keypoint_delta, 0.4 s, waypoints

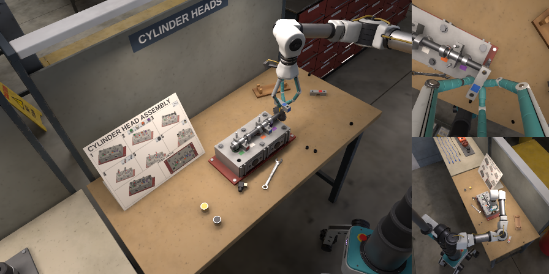R 226 925 978, -1 100 -2, 82 2 57, 15, tips 0 -20 199, 8 8 197, -6 8 197. Base. Camera 1952, -8 75 66, 99 10 0

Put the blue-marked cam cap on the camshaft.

R427514463509500506484499492t500512496i496492498m504490497 B500500500
